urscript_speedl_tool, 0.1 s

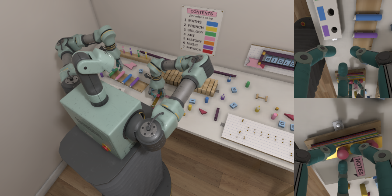R -25 923 780, 0 100 0, 96 0 29, 29, tips 0 -22 146, 20 12 147, -19 11 147. L -271 781 901, 0 100 -1, 9 0 100, 29, tips 0 23 147, 19 -11 147, -20 -11 147. Base. Camera 996, -8 77 63, 99 10 0

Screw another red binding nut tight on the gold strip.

speedl(in_tool([0.004, -0.007, 0.008, -0.01, 0.01, -1.95]), a=5) # right
rq_move(203) # right
set_thumb([0.000, 0.000, 0.000]) # right
set_index([0.000, 0.000, 0.000]) # right
set_middle([0.000, 0.000, 0.000]) # right
speedl(in_tool([0.000, 0.000, 0.000, 0.00, 0.00, 0.00]), a=5) # left
rq_move(202) # left
set_thumb([0.000, 0.000, 0.000]) # left
set_index([0.000, 0.000, 0.000]) # left
set_middle([0.000, 0.000, 0.000]) # left
set_base([0.000, 0.000, 0.00])
